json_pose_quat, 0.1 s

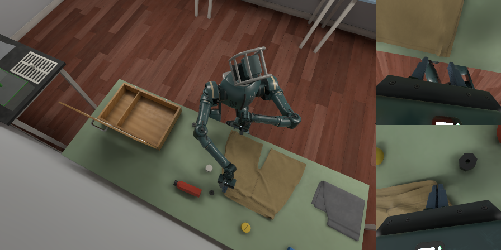R 703 -216 825, 50 -15 -85, -50 -86 -15, 3. L 299 -39 899, -1 0 -100, -56 -83 1, 49. Base. Camera 807 -459 2235, -40 4 -91, 12 99 -1
{"right": {"position": [0.703, -0.216, 0.825], "rotation": [0.000, -0.924, 0.269, -0.273], "gripper": 0.003}, "left": {"position": [0.299, -0.039, 0.899], "rotation": [0.002, 0.955, -0.296, -0.006], "gripper": 0.049}, "base": [0.000, 0.000, 0.000]}

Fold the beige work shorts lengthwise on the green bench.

{"right": {"position": [0.703, -0.217, 0.825], "rotation": [-0.002, -0.922, 0.275, -0.273], "gripper": 0.002}, "base": [-0.002, -0.006, 0.009]}
